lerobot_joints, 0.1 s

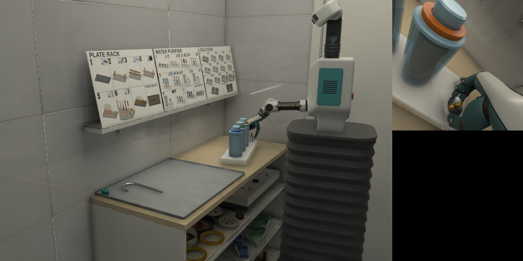R joints -7 56 96 55 -49 1, 428 -500 76, 0 0 -100, 100 7 0, 30, tips 15 26 124, 25 71 126, 5 71 125, -10 42 56, -22 41 51. Torso joints 425. Base. Camera -52 1721 654, 35 -91 -24, -93 -36 0
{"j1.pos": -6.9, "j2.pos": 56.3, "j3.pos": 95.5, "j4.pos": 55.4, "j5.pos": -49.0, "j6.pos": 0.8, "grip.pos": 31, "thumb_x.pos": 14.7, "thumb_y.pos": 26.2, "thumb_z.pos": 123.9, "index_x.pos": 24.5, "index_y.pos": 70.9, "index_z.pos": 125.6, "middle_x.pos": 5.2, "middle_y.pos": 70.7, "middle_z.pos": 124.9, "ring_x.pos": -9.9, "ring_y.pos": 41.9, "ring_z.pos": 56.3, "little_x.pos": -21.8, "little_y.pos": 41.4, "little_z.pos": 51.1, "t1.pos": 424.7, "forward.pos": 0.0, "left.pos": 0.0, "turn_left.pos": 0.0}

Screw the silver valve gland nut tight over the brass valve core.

{"j1.pos": -7.5, "j2.pos": 50.5, "j3.pos": 98.9, "j4.pos": 33.1, "j5.pos": -54.2, "j6.pos": 28.0, "grip.pos": 15, "thumb_x.pos": 17.7, "thumb_y.pos": 37.3, "thumb_z.pos": 120.9, "index_x.pos": 22.5, "index_y.pos": 62.9, "index_z.pos": 123.6, "middle_x.pos": 6.2, "middle_y.pos": 64.7, "middle_z.pos": 122.9, "ring_x.pos": -10.2, "ring_y.pos": 43.6, "ring_z.pos": 55.6, "little_x.pos": -21.3, "little_y.pos": 41.0, "little_z.pos": 51.4, "t1.pos": 424.6, "forward.pos": -0.1, "left.pos": 0.0, "turn_left.pos": 0.0}
